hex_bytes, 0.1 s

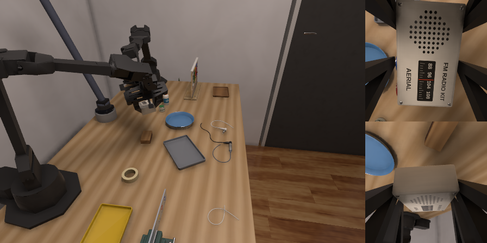R -146 398 708, -13 87 47, -91 9 -41, 56. L -162 406 749, 22 92 -31, -91 8 -41, 66. Camera 558, -1 55 83, 100 2 0

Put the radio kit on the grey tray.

8008008008008008004EC7E87F87C3800800800000
